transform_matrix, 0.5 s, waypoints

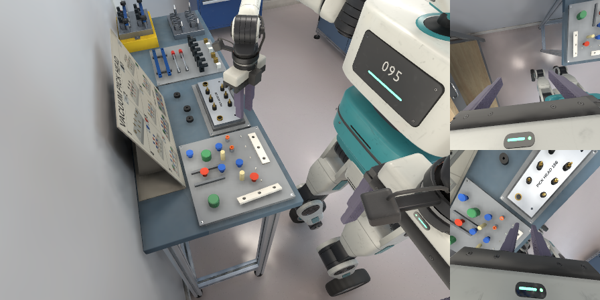R 350 -254 79, 0 -1 -100, -85 -52 1, 33. L 339 274 249, 0 0 -100, 0 -100 0, 128. Base. Camera 568 323 653, -16 -60 -78, -95 30 -4
right matrix: 0.524 -0.852 -0.001 0.350 -0.852 -0.524 -0.009 -0.254 0.007 0.005 -1.000 0.079; gripper: 0.033
left matrix: 1.000 0.000 0.001 0.339 0.000 -1.000 0.001 0.274 0.001 -0.001 -1.000 0.249; gripper: 0.128
base: 0.000 0.000 0.000

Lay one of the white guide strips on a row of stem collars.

right matrix: 0.002 -1.000 -0.001 0.337 -1.000 -0.002 0.000 -0.153 0.000 0.001 -1.000 0.060
left matrix: 1.000 0.000 0.001 0.339 0.000 -1.000 0.000 0.275 0.001 0.000 -1.000 0.249
